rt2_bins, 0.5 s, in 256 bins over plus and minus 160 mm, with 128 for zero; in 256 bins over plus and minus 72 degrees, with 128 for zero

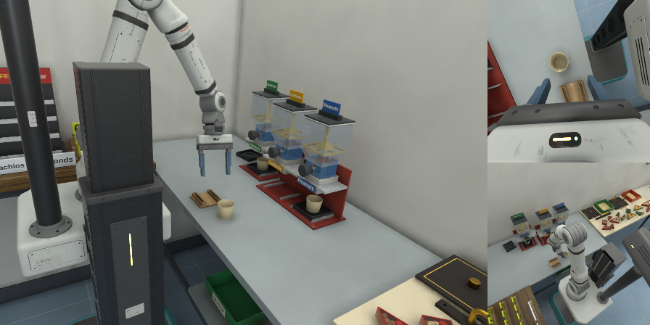R 3 -327 143, -31 7 -95, 22 97 0, 74. Base. Camera -864 141 585, 77 -51 -38, -53 -85 7

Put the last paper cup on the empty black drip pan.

0 92 118 93 129 130 111 84 128 128 128
